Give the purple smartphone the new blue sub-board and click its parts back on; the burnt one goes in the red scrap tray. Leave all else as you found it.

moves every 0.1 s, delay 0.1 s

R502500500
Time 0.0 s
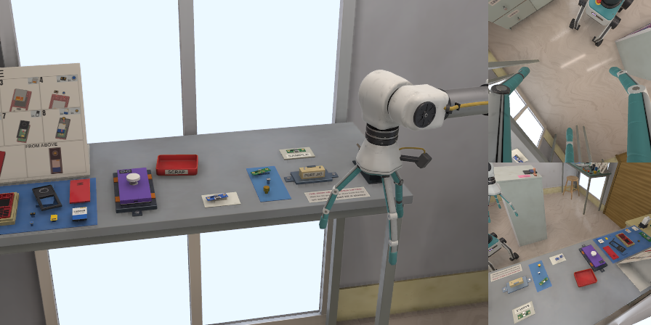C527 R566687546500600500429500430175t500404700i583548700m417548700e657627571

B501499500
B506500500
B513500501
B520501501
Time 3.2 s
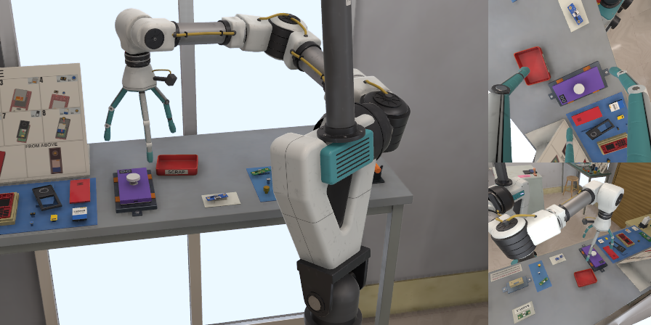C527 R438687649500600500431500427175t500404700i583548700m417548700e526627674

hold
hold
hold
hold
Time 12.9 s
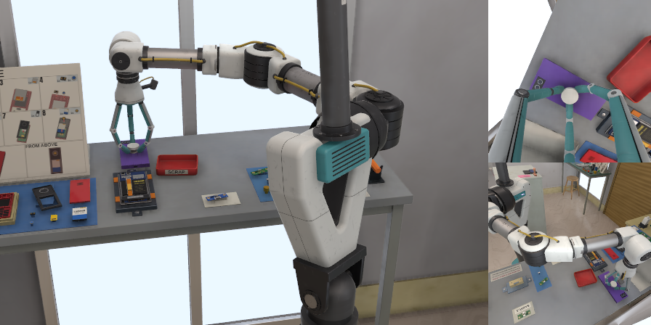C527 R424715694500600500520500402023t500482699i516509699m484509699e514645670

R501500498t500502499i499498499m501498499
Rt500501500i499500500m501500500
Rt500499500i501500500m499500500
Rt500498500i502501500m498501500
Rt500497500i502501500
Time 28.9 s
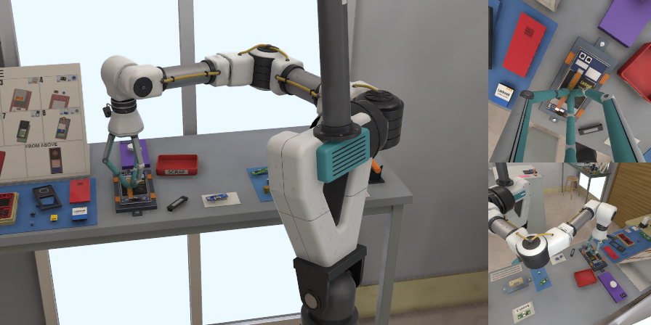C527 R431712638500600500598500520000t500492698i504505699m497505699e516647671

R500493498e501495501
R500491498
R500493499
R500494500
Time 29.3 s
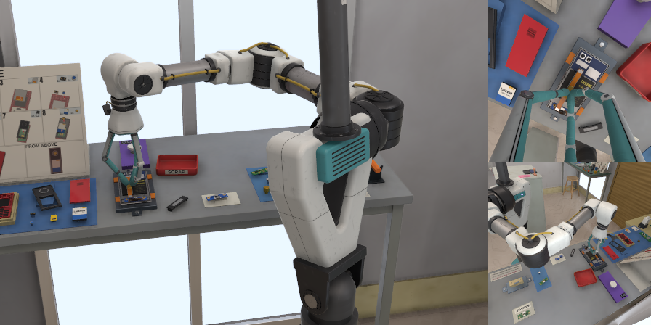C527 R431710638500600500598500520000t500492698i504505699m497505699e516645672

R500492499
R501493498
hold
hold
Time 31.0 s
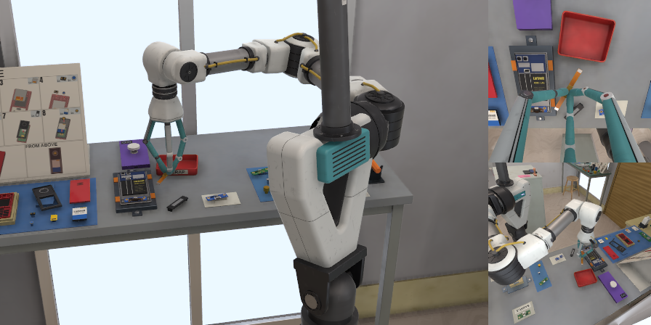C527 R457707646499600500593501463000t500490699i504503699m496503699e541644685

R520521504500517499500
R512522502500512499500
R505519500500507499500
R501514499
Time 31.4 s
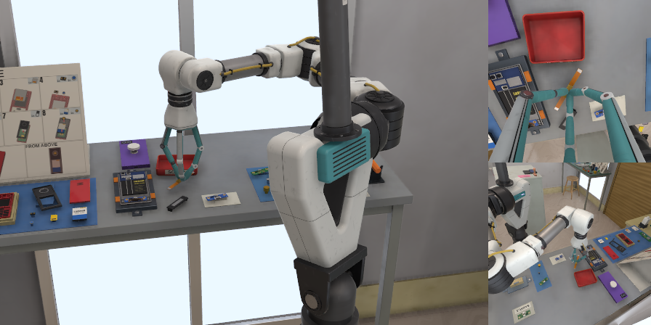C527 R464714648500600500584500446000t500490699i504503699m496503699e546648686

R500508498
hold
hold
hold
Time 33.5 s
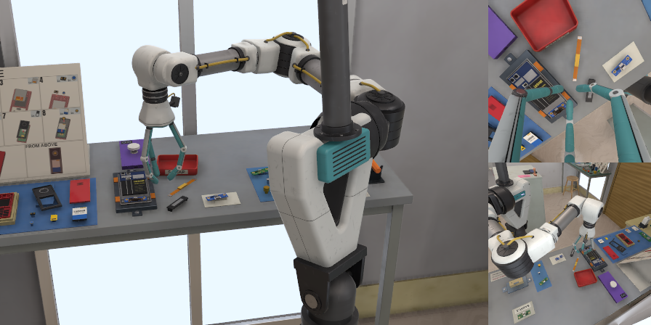C527 R448706634502600497548497412030t500479699i519511699m481511699e526641678

R471501474499521500500e471501483
R474504476499518499500e475502484
R478507480499514500500
R486506486499509500500
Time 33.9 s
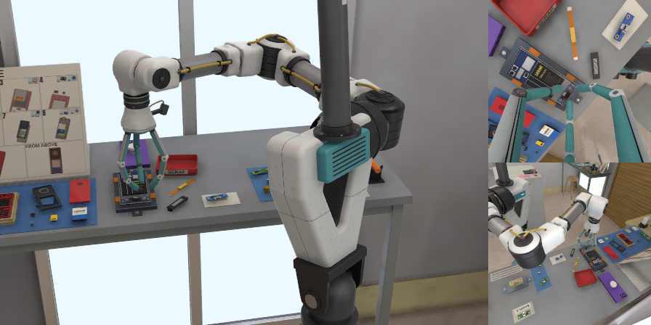C527 R437707625501600495524495403030t500479699i519511699m481511699e517641672

hold
hold
hold
hold
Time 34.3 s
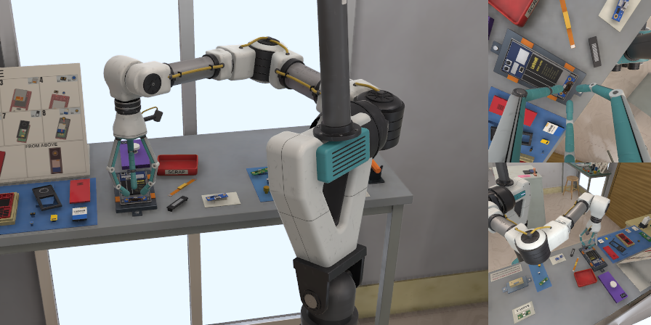C527 R436708624501600495520494402030t500479699i519511699m481511699e516642671

R501506499
R501512499
R501514499
R500511499
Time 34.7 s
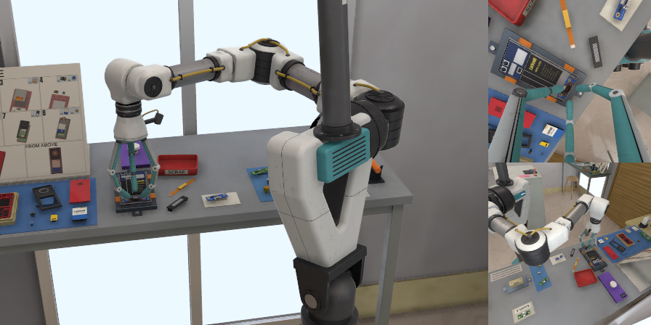C527 R436711624501600495520494402030t500479699i519511699m481511699e516644671

R500507499
hold
hold
hold
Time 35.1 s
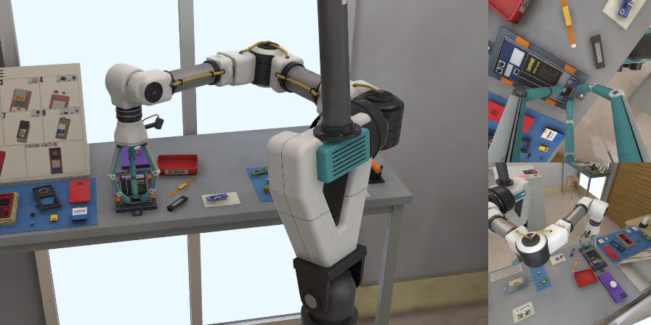C527 R436713624501600495520494402030t500479699i519511699m481511699e516645671

hold
Rt500505500i496497500m504498500
hold
Rt500505500i496498500m504498500
Rt500499500i496498500m504498500
R500499498t500499500i496498500m504498500
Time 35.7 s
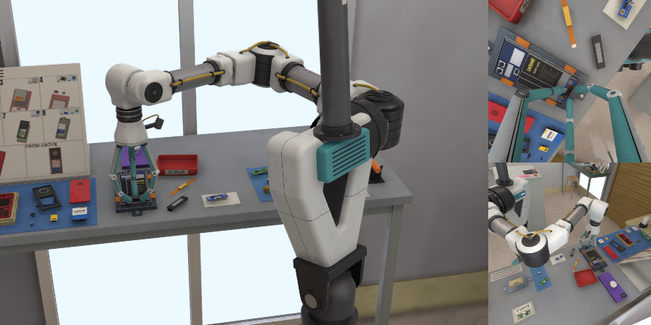C527 R436713624501600495520495402021t500483700i515508699m486509699e516645671

Ri496498500m504497500
Ri496498500m504497500
Ri496498500m504497500
Ri496498500m504498500
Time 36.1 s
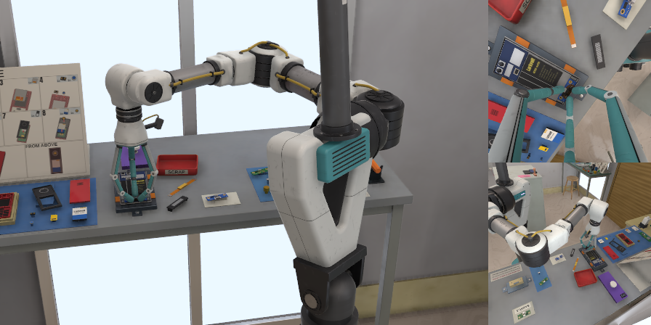C527 R436713624501600495520494402013t500481700i509505699m491505699e516645671

Ri496497500m504498500
Ri496497500m504498500
Ri499500500m504498500
Rt500503499i497499499m502499499
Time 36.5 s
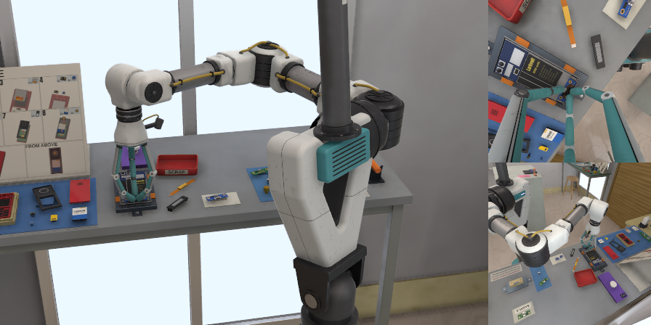C527 R436713624501600495520494402008t500481700i506503700m495503700e516645671

Rt500507498i492496497m507496497
Rt500508498i491495496m508495496
Rt500506498i491495496
Rt500506498i490495495m510495495
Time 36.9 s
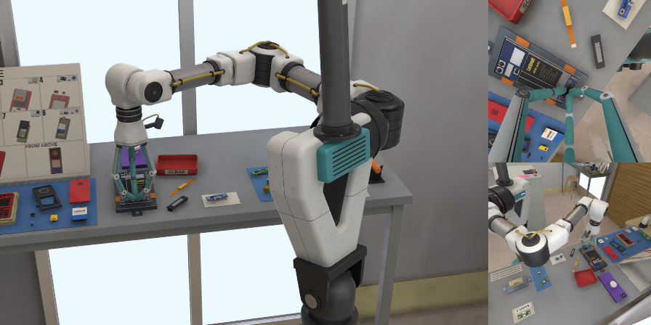C527 R436713624501600495520494402004t500485699i505502699m495502699e516645671

R500499499t500507498i488494495m511494495
Rt500508497i487493494m513493494
hold
R500498499
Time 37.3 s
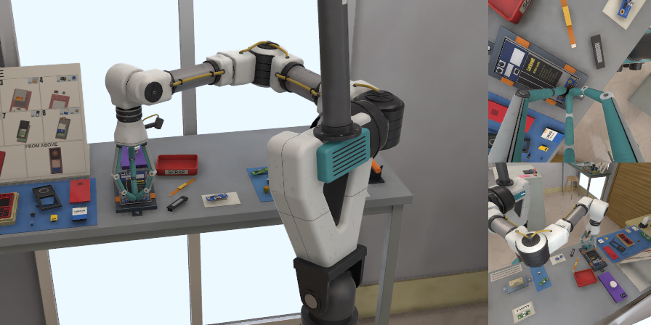C527 R436713624501600495520494402004t500485698i505502699m495502699e516645671

R500496499
R500494499
R500492498
R502487503
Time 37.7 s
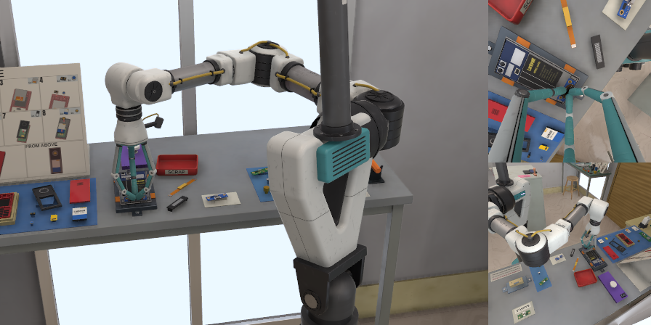C527 R436712624501600495520495402004t500485698i505502699m495502699e516644671

R506481511
R511480525500498500500
R518484541e529493518
R522491553500497500500e535497521
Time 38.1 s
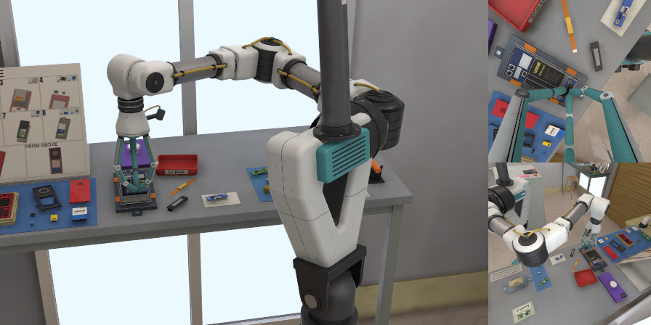C527 R439706631501600495522495403004t500485698i505502699m495502699e521642675

R525495558500497500500e540500522
R526498560500496500500e539502520
R526498560501496500500
R525499560
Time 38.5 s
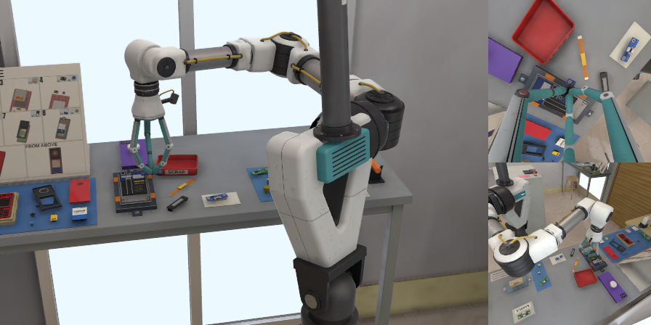C527 R446705649501600494525494403004t500485698i505502699m495502699e534641682

R525500559501497499500
R522504551501497499500
R517508538
R510509524
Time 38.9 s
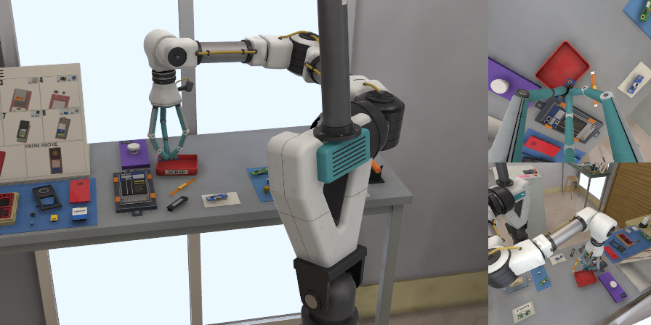C527 R454706668502600495529494404004t500485698i505502699m495502699e544643685

R505506511
hold
hold
hold
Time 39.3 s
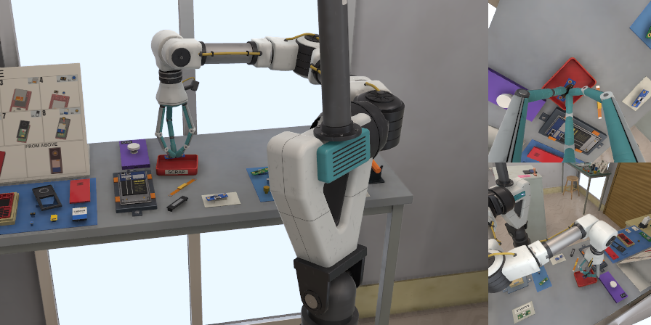C527 R456708673502600495529495404004t500485698i505502699m495502699e546644686

R500506499e502502500
R500513499e501505500
R500517499e503508501
R500517498e502509501
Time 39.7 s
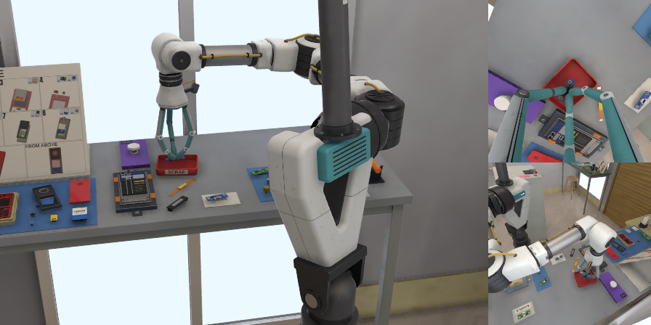C527 R456712673502600495529495404004t500485698i505502699m495502699e546645686

R500514499500500501500
R500509498
R500505498
hold
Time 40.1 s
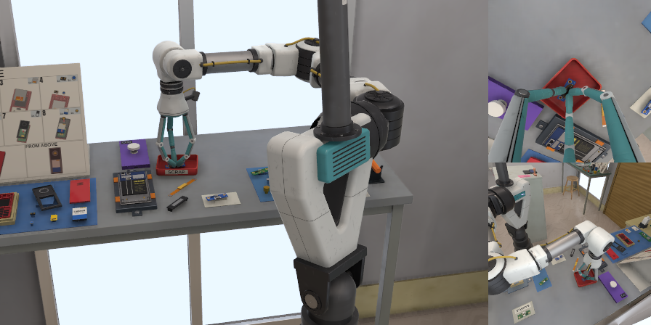C527 R456716673501600495529495404004t500485698i505502699m495502699e546647686

hold
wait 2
Rt500507498i489495495m511495495
R500498499t500502500i499500498m501500498
R500497499t500496501i510507500m491506500
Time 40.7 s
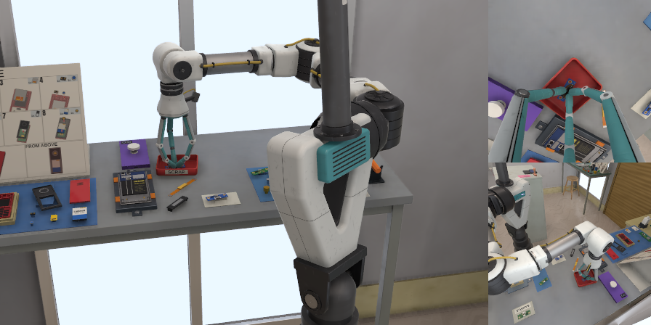C527 R456716673501600495529495404005t500485698i505502699m495502699e546648686

R500496499t500493501i513509501m487508501
R500495499t500493501i512508501
R501493498i506503501
R501483498
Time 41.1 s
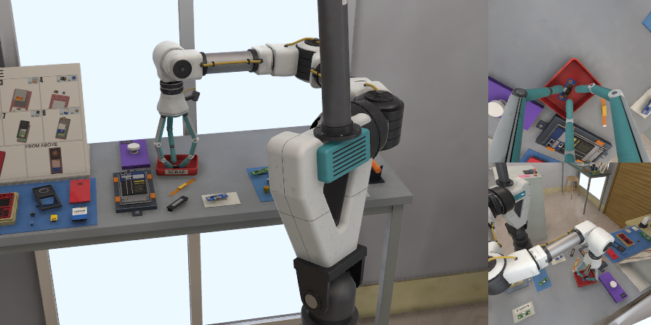C527 R456715673501600495529495404029t500479699i518511699m482510699e546647686

R504473494500499500500
R513471479499498500500
R525477462499497499500e515488503
R535487448499497499500
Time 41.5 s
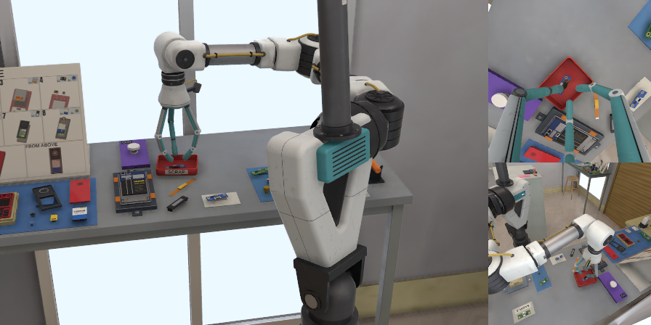C527 R459707667501600494531494405030t500478699i519511700m482510700e549644687

R539493443499497499500
R541497441499496499500
R541499441498496499500
R541500440498496499500e516499503
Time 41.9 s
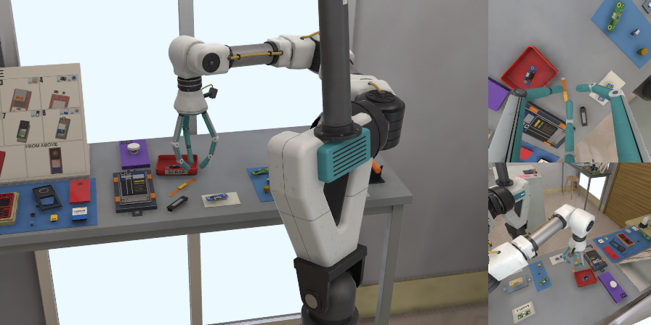C527 R475706646502600494535493407030t500478699i519511700m482510700e555643688

R539502442498497499500e511499502
R532508452498497499500e507502501
R524514464
R514512479
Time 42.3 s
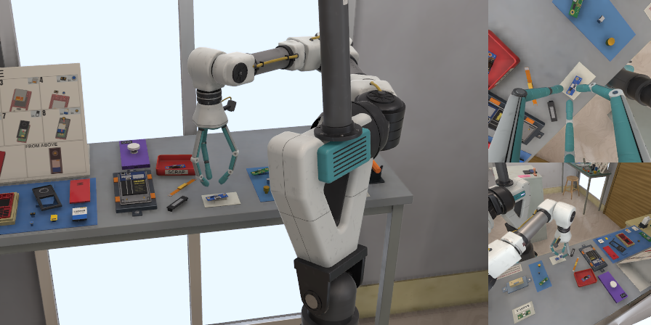C527 R485709631503600492538492408030t500478699i519511700m482510700e558643689

hold
hold
hold
hold
Rt500495500i497499501m503499501
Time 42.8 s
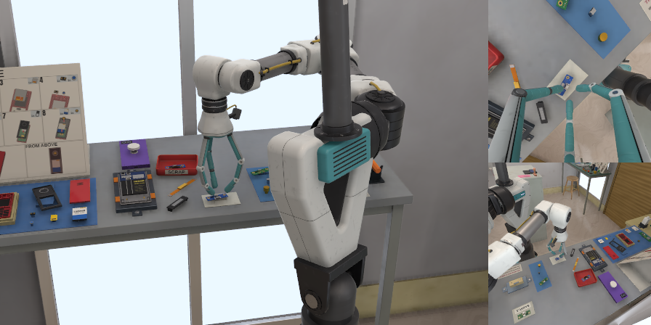C527 R486710630503600492538491408030t500478699i519511700m482510700e558644689

hold
Ri497499501m503498501
Ri496498500m504498500
Ri496497500m504497500
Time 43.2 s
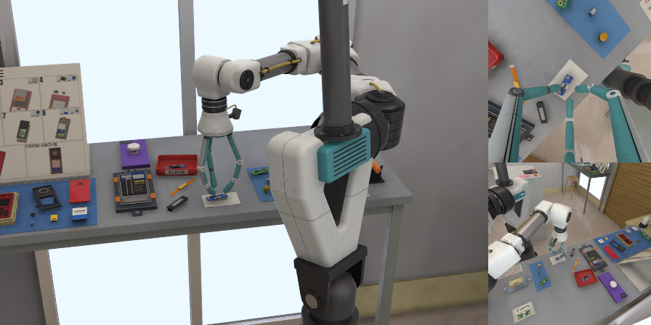C527 R486710630503600492538491408028t500474699i515509701m486508701e558644689

Ri495497499m504497499
Ri495497499m505497499
Ri495497499m505497499
Ri495497499
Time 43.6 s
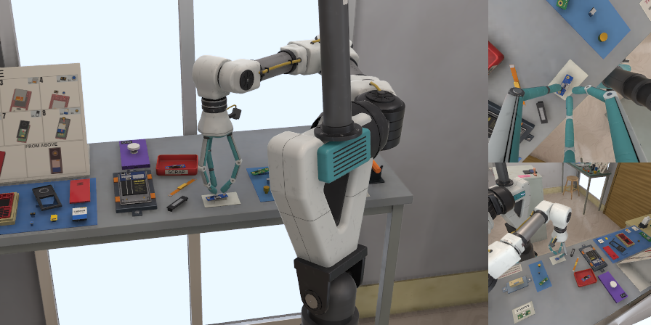C527 R486710630503600492538491408018t500474699i509505700m492505700e558644689

Rm503499500
Ri498499500
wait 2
R501506499
R501512500500499500500
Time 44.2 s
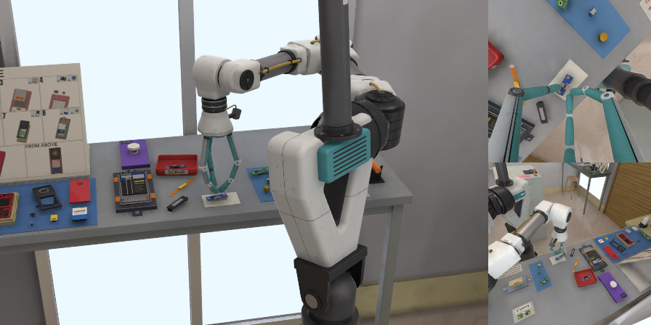C527 R486710630503600492538491408014t500474699i506504700m494504700e558644689

R501514500
R500512500
R500507499501500500500
hold
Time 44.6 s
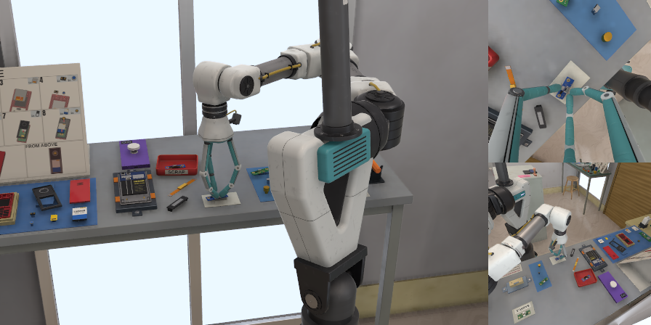C527 R486715630503600491539491408014t500474699i506504700m494504700e558647689

hold
hold
hold
Rt500505500i496498500m504498500
hold
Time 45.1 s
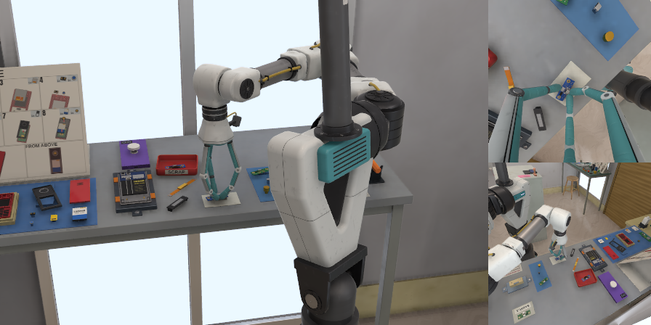C527 R486715630503600492539492408014t500474699i506503700m494504700e558647689

hold
Ri496498498m504498498
Rt500505498i491495495m509495495
Rt500506498i489494495m510494495
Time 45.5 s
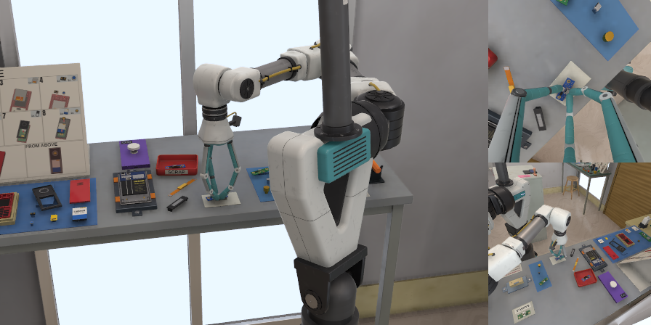C527 R486715630503600492539492408009t500477699i505502700m495502700e558647689

Rt500506498m510495496
R500499499t500504499i489496496m512496496
R500498499t500505499i487495495m513495495
R500497499t500506498i486495494m514494494
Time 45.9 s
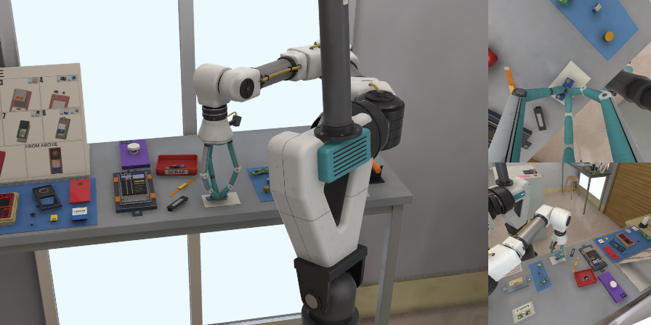C527 R486715630503600492539492408005t500481698i504500699m496500699e558647689

R500495498t500507498i485494494m515494494
R500491498
R496485498500501500500
R490476497500502500500
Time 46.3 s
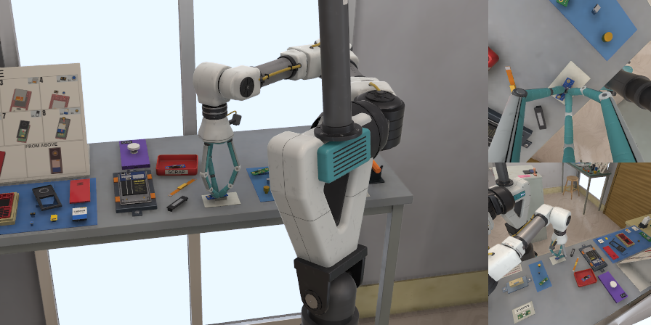C527 R486713630503600492538491408005t500482698i504500699m496500699e558646689

R476474495500504500500
R459478493500505500500
R445486491500506500500e452489487
R437492490500506500500
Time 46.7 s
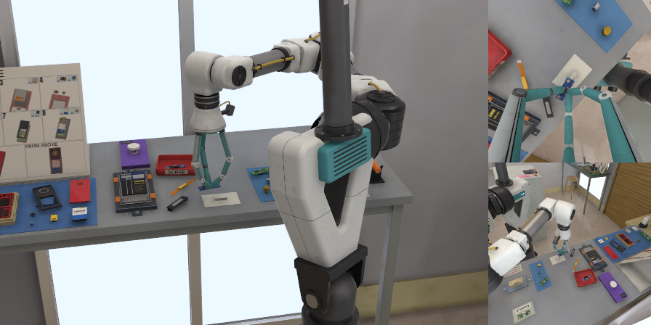C527 R477706629503600492535491407005t500482698i504500699m496500699e547641686

R435496489500507500500
R434498489500507500500
R435500490500507501500
R436502490501507501500
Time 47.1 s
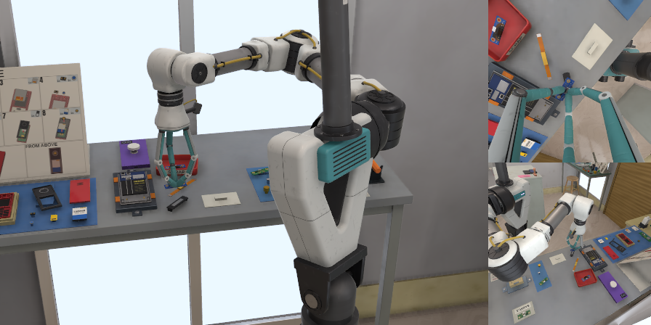C527 R455705626503600491527491404005t500482698i504500699m496500699e528640679

R445507491501506501500
R460513493
R476515495500502501500
R489510498
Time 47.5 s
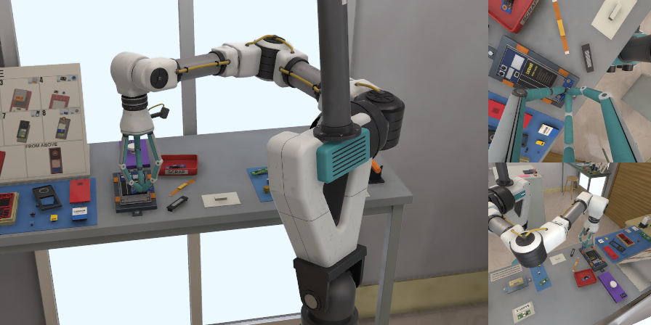C527 R437709623503600491521491403005t500482698i504500699m496500699e517643672

R496504498500501501500
hold
hold
hold
